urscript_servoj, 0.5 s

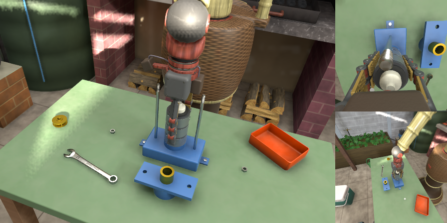R joints -13 24 36 84 0 37 -85, 603 132 86, -1 0 -100, 99 13 -1, 56. Torso joints 258. Camera 1091 317 547, -72 -31 -62, -44 89 6
servoj([-0.2233, 0.4121, 0.6215, 1.4654, 0.0084, 0.6425, -1.4816])
rq_move(147)
set_torso([0.258])

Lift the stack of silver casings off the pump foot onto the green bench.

servoj([-0.2230, 0.3826, 0.6088, 1.4776, 0.0079, 0.6724, -1.4810])
rq_move(165)
